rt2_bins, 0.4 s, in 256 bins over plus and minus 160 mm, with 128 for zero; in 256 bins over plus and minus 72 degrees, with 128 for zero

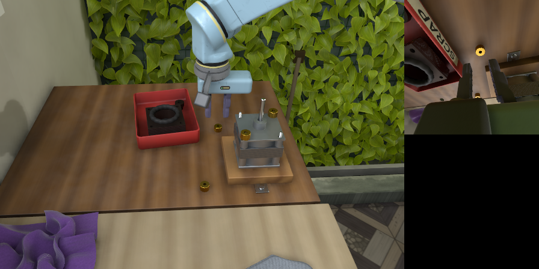R 562 -363 55, 0 1 -100, -100 4 0, 26. Camera 618 214 463, -5 -77 -63, -100 6 1

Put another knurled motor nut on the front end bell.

0 128 127 117 128 128 129 164
